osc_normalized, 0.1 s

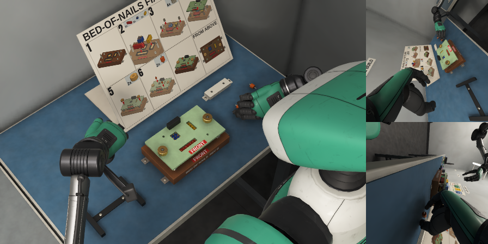R 421 -275 12, 81 11 -58, -12 99 1, 16, tips 15 25 124, 16 69 126, 6 43 74, -10 40 66, -22 39 60. L 463 163 218, 44 1 -90, -17 98 -7, 46, tips 15 -17 124, 24 -78 126, 6 -78 126, -10 -40 66, -22 -39 60. Camera -102 498 1156, 42 -43 -80, -73 -68 -1

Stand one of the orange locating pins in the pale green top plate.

[0.000, 0.000, 0.000, 0.000, 0.000, 0.000, 0.83, 0.000, 0.000, 0.000, 0.000, 0.000, 0.000, 0.000, 0.000, 0.000, 0.000, 0.000, 0.000, 0.000, 0.000, 0.000, 0.000, 0.000, 0.000, 0.000, 0.000, 0.000, 0.04, 0.000, 0.000, 0.000, 0.000, 0.000, 0.000, 0.000, 0.000, 0.000, 0.000, 0.000, 0.000, 0.000, 0.000, 0.000]
